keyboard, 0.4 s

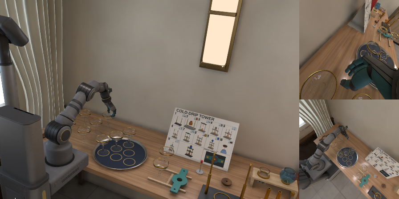R -210 834 1654, -19 89 41, 77 39 -51, 20, tips 13 23 104, 18 56 105, 3 56 105. Base. Camera 977, 3 39 92, 100 -8 0

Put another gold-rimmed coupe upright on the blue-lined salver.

> d9 f3 w31
